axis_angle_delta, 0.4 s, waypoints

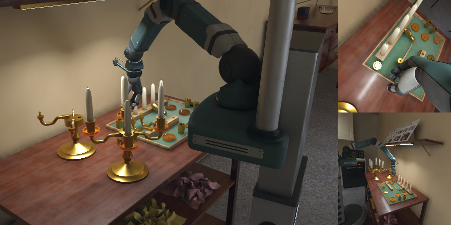R 603 -267 898, 21 56 -80, -24 -77 -60, 13, tips 15 33 124, 24 61 125, 6 61 125. Base. Camera -178 981 1503, 38 -83 -40, -90 -43 2

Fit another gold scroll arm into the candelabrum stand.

position: -7.6 -10.1 -7.2; rotation: 0.06 0.08 -0.99 12.3; gripper: 1.3; thumb: 0.0 0.0 0.0; index: 0.0 0.0 0.0; middle: 0.0 0.0 0.0
base: 0.0 0.0 0.0
